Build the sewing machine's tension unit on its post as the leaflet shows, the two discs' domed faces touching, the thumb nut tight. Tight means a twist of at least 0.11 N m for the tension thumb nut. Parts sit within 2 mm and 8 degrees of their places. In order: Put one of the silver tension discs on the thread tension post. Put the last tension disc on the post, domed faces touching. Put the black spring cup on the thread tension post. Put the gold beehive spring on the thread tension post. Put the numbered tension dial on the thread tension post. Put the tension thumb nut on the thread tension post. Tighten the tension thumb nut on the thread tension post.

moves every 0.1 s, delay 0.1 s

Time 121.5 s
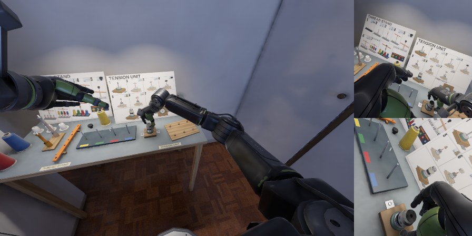C539 R460611373500600501420500560027t515516625i515573626m506543574r490540566l479539559e547578326 L443544325552567553574496433096t515512623i521394624m504394625r487393622l472396602e378550252

Ri500498500m500501500
Rt500504500i500495500
Ri500496500m500500501
Rt500506500i500495500
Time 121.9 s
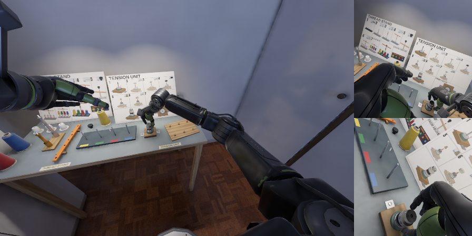C539 R460611373500600501420500560021t515520625i515568626m506544574r490540566l479539559e547578326 L443544325552567553574496433096t515512623i521394624m504394625r487393622l472396602e378550252

Rt500506500i500495500
Rt500506500i500495500
Rt500505500i500499500
Rt500506500
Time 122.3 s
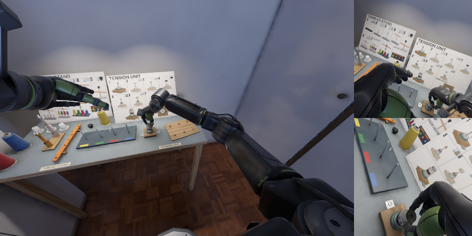C539 R460611373500600501420500560012t515527625i515564626m507543575r490540566l479539559e547578326 L443544325552567553574496433096t515512623i521394624m504394625r487393622l472396602e378550252

Rt500508498i501491498m500500499
Rt501518494i503479493m500500497r500500498l500500498
Rt503528488i505469486r500500497
Rt503530488i506468485m500500497l501500497
Rm500500497r500500497
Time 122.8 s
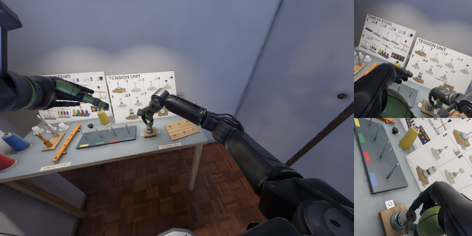C539 R460611373500600501420500560008t515530624i516562625m507544572r490540563l479540557e547578326 L443544325552567553574496433096t515512623i521394624m504394625r487393622l472396602e378550252

R501498499500502500500m500500497r500500497l501500498
R501498499500510500500t504530488m500500497r500500497l500500498
R501498499500518500500m500500497r500500497l500500498
R501498499500521500500
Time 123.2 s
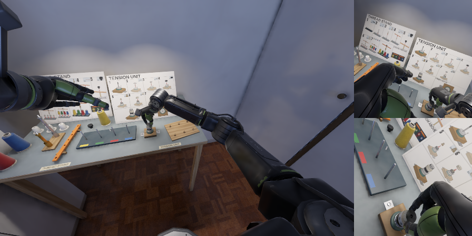C539 R460611373500600500429500570008t513529624i516562625m507544568r490540560l479540554e547578326 L443544325552567553574496433096t515512623i521394624m504394625r487393622l472396602e378550252

R501498499500521500500m500500497r500501497l500501498
R501498499500521500500
R502498499501521500500t508531487i505470486m500500497l500501498
R502499499501521500500e488496500
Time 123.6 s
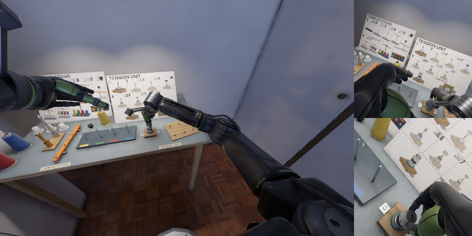C539 R460611373499600500454499589008t511530624i516562625m507544565r490541557l479541552e543578325 L443544325552567553574496433096t515512623i521394624m504394625r487393622l472396602e378550252

R501498499500521500500t509531487m500501498r499501499l500501499
R501498499500521500500
R501498499500518499500
R501498499500511499500t510530488r500502499
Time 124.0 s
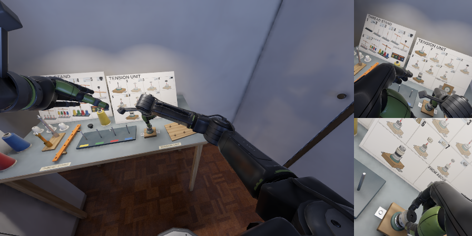C539 R460611373500600501482499598008t511530624i517562625m507545563r490542556l478542551e538577325 L443545325552567553574496433096t515512623i521394624m504394625r487393622l472396602e378550252

hold
Rt511530487
hold
hold
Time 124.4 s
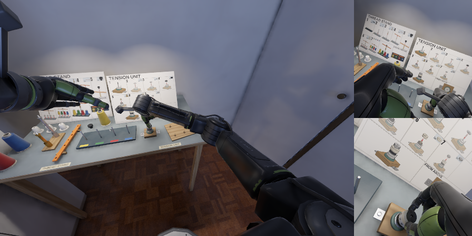C539 R460611373500600501485499599009t513530624i517562625m507545563r490543556l478542551e537577325 L443545325552567553574496433096t515512623i521394624m504394625r487393622l472396602e378550252

hold
Rt509527490i503472488
Rt505513497i501487496
Rt499500500i499500500
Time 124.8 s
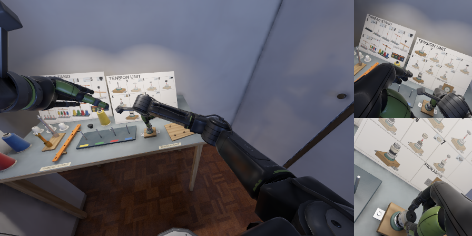C539 R460611373500600501485499599009t514529624i518562626m507545563r490543556l478542551e537577325 L443545325552567553574496433096t515512623i521394624m504394625r487393622l472396602e378550252

Rt499498500i499503500
Rt500496500i500504500
Rt502491499i500509499m500499504r500499502l500499501
Rt503492500i499508500m500498507r500498506l500500503
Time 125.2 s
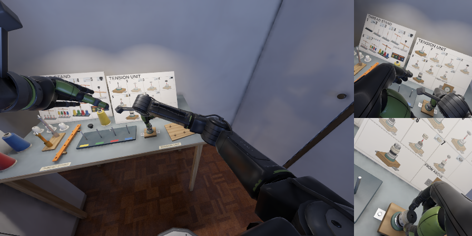C539 R460611373500600501485499599017t513524624i517568626m507544564r490543556l478541551e537577325 L443545325552567553574496433096t515512623i521394624m504394625r487393622l472396602e378550252

Rt502496500i499505500m500498507r500499504l500499504
Ri499501500m499500506r500497504
Rm499501505r500498504l501497504
Rt500501500l501498503
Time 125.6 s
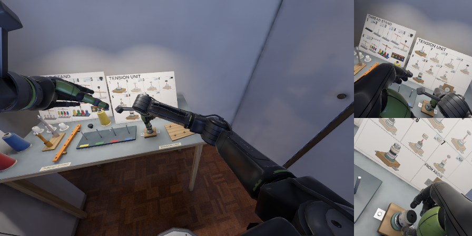C539 R460611373500600501486499599023t515520624i516573625m506543572r490539562l478540556e536577325 L443545325552567553574496433096t515512623i521394624m504394625r487393622l472396602e378550252

Ri499500500l501499503
Rr500501502
Rt500502500i499498500r500501502l500500502
Rt500504500i500495500
R501499499t500504500i500494500
Rt500504500i500494500
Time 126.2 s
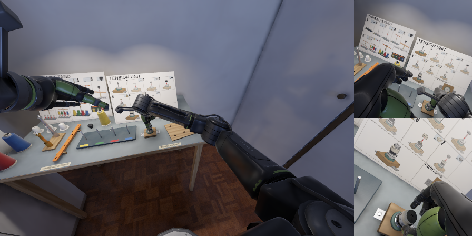C539 R460611373500600501486499599019t515523624i515570626m506544574r490540566l479539560e536577325 L443545325552567553574496433096t515512623i521394624m504394625r487393622l472396602e378550252

Rt500503500i500494500
Rt500503501i500494500
Rt500503501i500494500
Rt500504500i500499499
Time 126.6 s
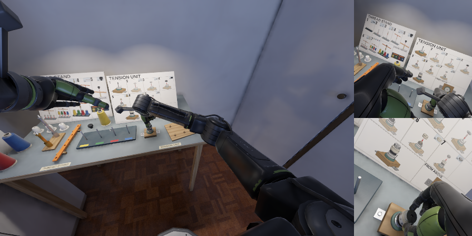C539 R460611373500600501486499599012t515527625i515565626m506544574r490540566l478539560e536577325 L443545325552567553574496433096t515512623i521394624m504394625r487393622l472396602e378550252

Rt500503499i501495499
Rt501514496i503483495m500500499r500500498l500501498
Rt503525491i505473489m500500497r500500497l501500497
Rt504531488i506467485r500500497l501501497
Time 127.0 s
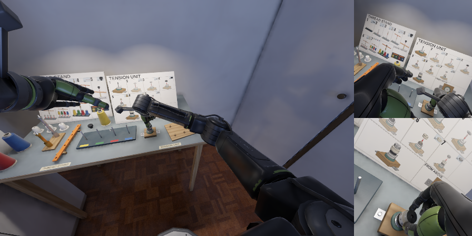C539 R460611373500600501486499599009t515529624i516563626m506544573r490540565l478539559e536577325 L443545325552567553574496433096t515512623i521394624m504394625r487393622l472396602e378550252

Rm500500497r500500497l501501497
Ri506469486m500500497r500500497
Rm500500497r500500497l500500498
Rm500500497r500500497l500500498
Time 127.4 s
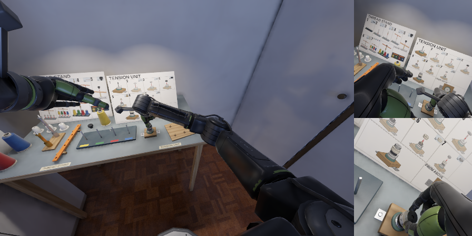C539 R460611373500600501485499599008t515530624i515562626m506544569r490540561l479540555e537577324 L443545325552567553574496433096t515512623i521394624m504394625r487393622l472396602e378550252

hold
Rm500500497r500501497l500501498
hold
Rm500500497l500501498
